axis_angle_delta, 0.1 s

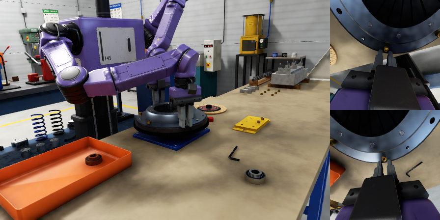R 526 -63 93, 0 0 -100, 49 87 0, 15. L 281 77 93, 0 0 -100, -49 -87 0, 15. Base. Camera 983 -679 361, -64 72 -28, 76 65 -5

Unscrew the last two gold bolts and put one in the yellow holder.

right position: -2.7 1.0 0.0; rotation: 0.53 -0.83 0.19 0.4
left position: 2.6 -1.0 0.0; rotation: -0.26 0.92 0.30 0.3
base: 0.0 0.0 0.1
